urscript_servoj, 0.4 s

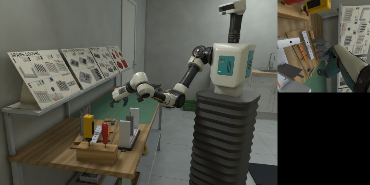R joints 33 8 81 -40 -94 5, 503 -431 218, -38 -51 -77, 83 -55 -5, 33, tips 15 13 124, 15 80 126, 7 44 75, -10 40 66, -22 39 59. Torso joints 449. Base. Camera 1312 431 580, -73 -64 -23, -66 75 2
servoj([0.5832, 0.1421, 1.4128, -0.7053, -1.6413, 0.0891])
rq_move(166)
set_thumb([0.015, 0.013, 0.124])
set_index([0.015, 0.080, 0.126])
set_middle([0.007, 0.044, 0.075])
set_ring([-0.010, 0.040, 0.066])
set_little([-0.022, 0.039, 0.059])
set_torso([0.449])
set_base([0.000, 0.000, 0.0000])

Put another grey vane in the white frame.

servoj([0.5755, 0.2683, 1.4245, -0.4316, -1.4480, -0.1191])
rq_move(165)
set_thumb([0.015, 0.014, 0.124])
set_index([0.016, 0.081, 0.125])
set_little([-0.022, 0.040, 0.059])
